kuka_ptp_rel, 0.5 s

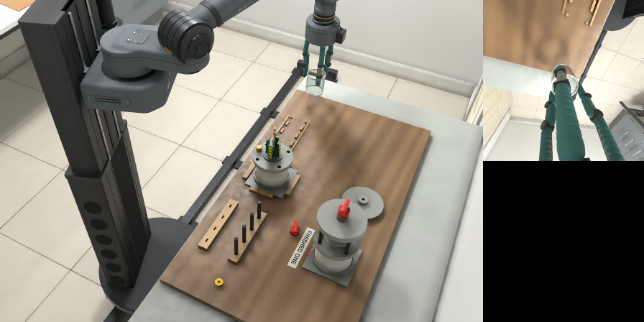R joints 8 -54 65 64 -16 59 81, 547 327 111, 0 1 -100, -77 -64 -1, 58. Torso joints 910. Base. Camera 482 -1013 1070, -9 69 -72, 99 13 0

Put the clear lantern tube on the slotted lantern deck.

PTP_REL {A1 15.24, A2 -12.46, A3 -16.10, A4 17.07, A5 -0.03, A6 -1.02, A7 -2.80}
GRIP(55.4)
SET_torso({t1 -3.3})
